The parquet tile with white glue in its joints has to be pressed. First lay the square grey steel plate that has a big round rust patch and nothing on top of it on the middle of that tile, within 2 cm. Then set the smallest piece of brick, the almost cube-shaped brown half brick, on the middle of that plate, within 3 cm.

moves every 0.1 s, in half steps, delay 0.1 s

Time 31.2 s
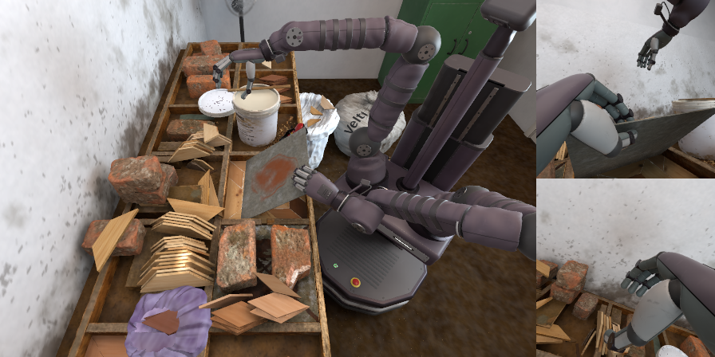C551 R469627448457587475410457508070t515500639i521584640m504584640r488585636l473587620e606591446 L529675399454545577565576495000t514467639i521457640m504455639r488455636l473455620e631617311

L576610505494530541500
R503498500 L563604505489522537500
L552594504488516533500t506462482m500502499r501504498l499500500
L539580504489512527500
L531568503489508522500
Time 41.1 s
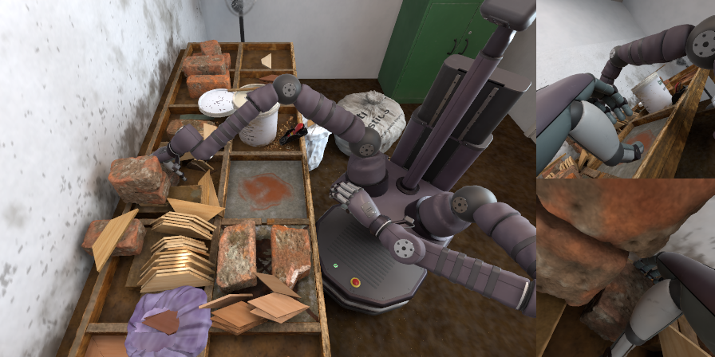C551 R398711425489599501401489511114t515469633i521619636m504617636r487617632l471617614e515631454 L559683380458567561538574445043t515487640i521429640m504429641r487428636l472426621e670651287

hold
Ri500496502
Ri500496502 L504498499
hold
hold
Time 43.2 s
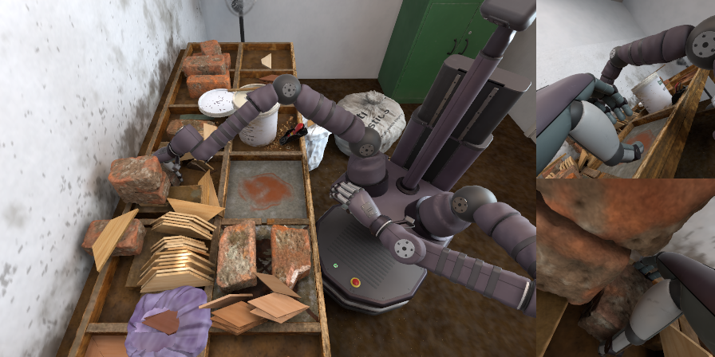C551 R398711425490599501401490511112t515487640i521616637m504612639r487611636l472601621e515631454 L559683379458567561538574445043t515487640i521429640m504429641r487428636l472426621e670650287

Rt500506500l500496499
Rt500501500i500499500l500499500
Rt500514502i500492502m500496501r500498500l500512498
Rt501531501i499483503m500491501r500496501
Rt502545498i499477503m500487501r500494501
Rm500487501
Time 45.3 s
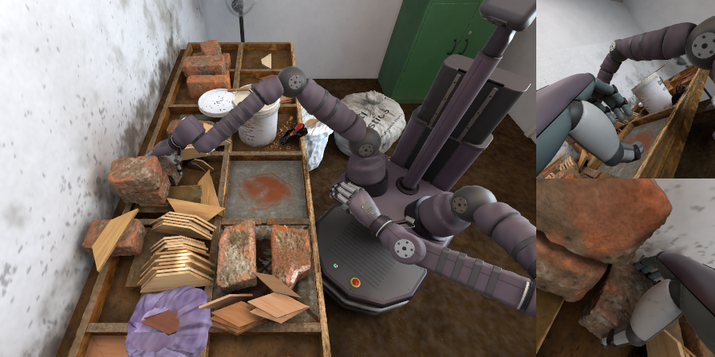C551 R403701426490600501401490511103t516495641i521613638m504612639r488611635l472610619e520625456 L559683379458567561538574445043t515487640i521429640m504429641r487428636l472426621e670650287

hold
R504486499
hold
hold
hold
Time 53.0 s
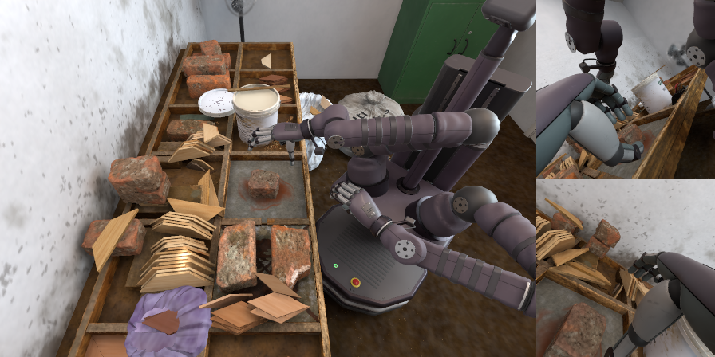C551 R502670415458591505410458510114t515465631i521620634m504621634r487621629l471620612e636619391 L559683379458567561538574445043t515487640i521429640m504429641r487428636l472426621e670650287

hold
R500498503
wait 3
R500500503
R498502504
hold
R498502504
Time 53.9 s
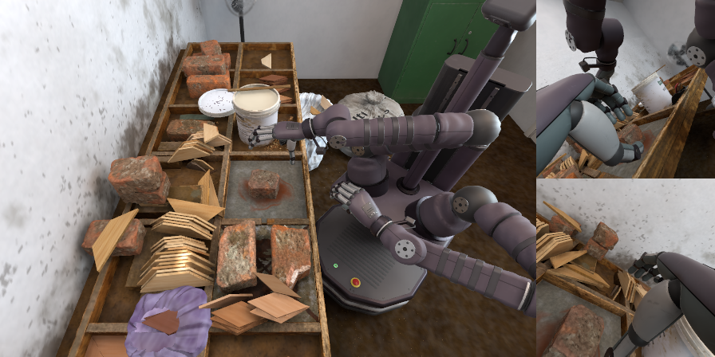C551 R502669415458591505410458510114t515465631i521620634m504621634r487621629l471620612e636619391 L559683379458567561538574445043t515487640i521429640m504429641r487428636l472426621e670650287

hold
hold
R501500504
hold
hold
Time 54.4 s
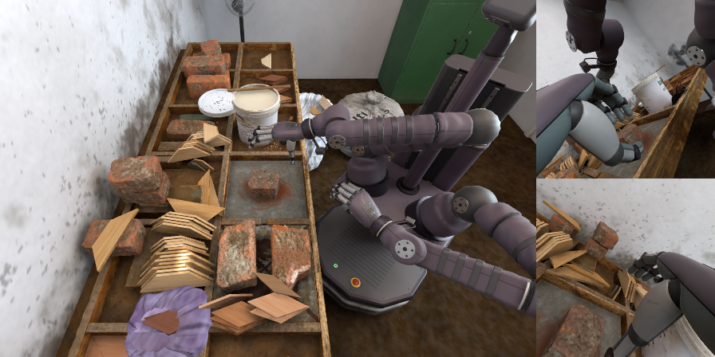C551 R502670415458591505410458510114t515465631i521620634m504621634r487621629l471620612e636619392 L559683379458567561538574445043t515487640i521429640m504429641r487428636l472426621e670650287

hold
hold
hold
hold
hold
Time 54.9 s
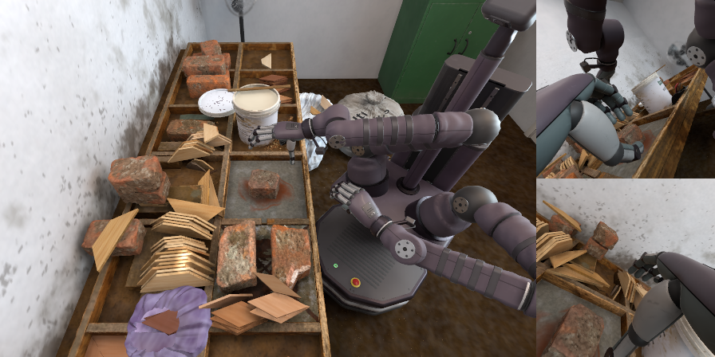C551 R502670415458591505410458510114t515465631i521620634m504621634r487621629l471620612e636619392 L559683379458567561538574445043t515487640i521429640m504429641r487428636l472426621e670650287

done
